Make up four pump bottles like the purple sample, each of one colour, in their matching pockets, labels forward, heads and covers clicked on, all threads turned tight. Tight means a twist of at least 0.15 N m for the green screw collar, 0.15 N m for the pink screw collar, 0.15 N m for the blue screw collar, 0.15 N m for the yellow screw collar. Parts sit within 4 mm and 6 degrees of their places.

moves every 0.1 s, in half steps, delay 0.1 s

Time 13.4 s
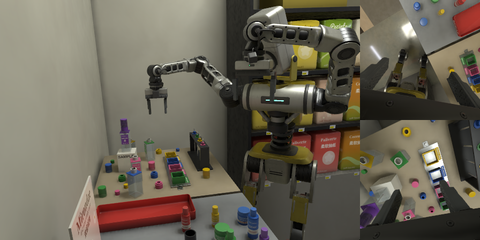C514 R467576596501600500600499495070e529517635 L560541474500600500414500551110e631499475

R455560530501564502500
R457564527501564502500
R462570522500564500500
R470574516500566500500e467508479
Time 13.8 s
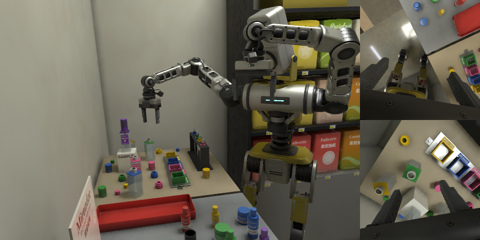C514 R458590602500600500585500448070e522518632 L560541474500600500414500551110e631499475

R478574509501566502500
R488566506501564502500
R493552504498560501500
R496528502500536500500
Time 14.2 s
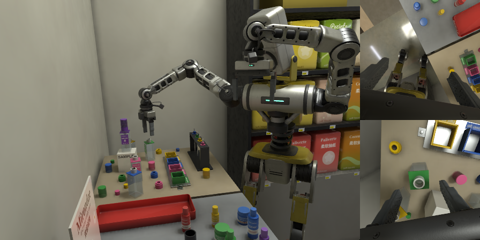C514 R453606604500600500550500413070e515521628 L560541474500600500414500551110e631499475

R500508500501512502500
hold
hold
R500522500
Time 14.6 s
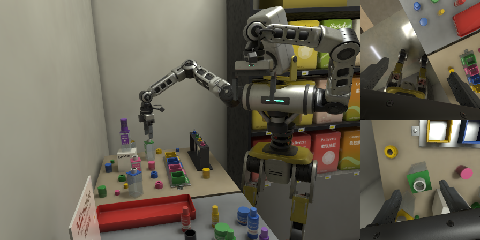C514 R453608604500600500540500408070e514521627 L560541474500600500414500551110e631499475

R498546501
R498562501499500498500
R500562500
R500544500
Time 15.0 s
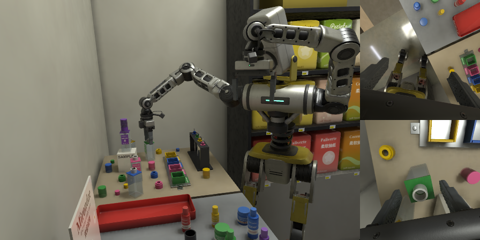C514 R453618604501600500540499408070e511525626 L560541474500600500414500551110e631499475

R500522500
R500508500
hold
hold
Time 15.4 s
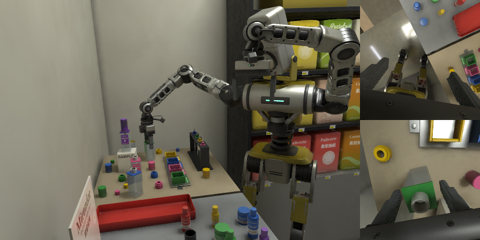C514 R453623604500600500540500408070e509527625 L560541474500600500414500551110e631499475

R500500500500500500470
R500498500
hold
hold
hold
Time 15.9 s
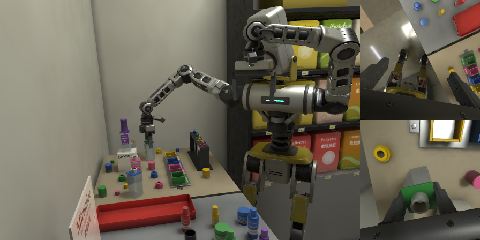C514 R453623604500600500540500408046e509527625 L560541474500600500414500551110e631499475

hold
R500494500
R500480500500492500500
R503462501500482500500
R514450506500466500500
R529448512500452500500
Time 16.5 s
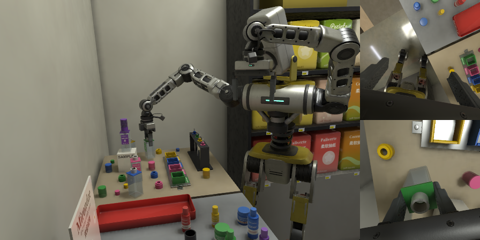C514 R453619605500600500546500411046e511526626 L560541474500600500414500551110e631499475

R546456506500446500500
R559466496500444500500
R561474479500444500500e545480522
R559478463499444498500
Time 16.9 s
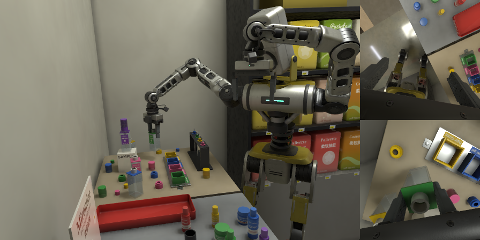C514 R462609606500600500577500436046e521518630 L560541474500600500414500551110e631499475

R553482450499444498500
R545484443500444500500
R538484438500444500500
R534484435500444500500
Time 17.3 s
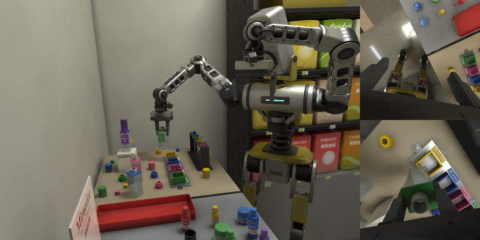C514 R474605595500600500597500475046e526516633 L560541474500600500414500551110e631499475

R530484432500444500500
R528486432499446498500
R525486431499446498500
R524488429500444500500
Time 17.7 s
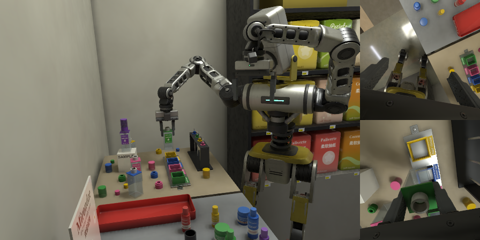C514 R481601581500600500598500518046e523517632 L560541474500600500414500551110e631499475

R522490430500444500500
R520490429500444500500
R517492428500446500500
R516494426499446498500
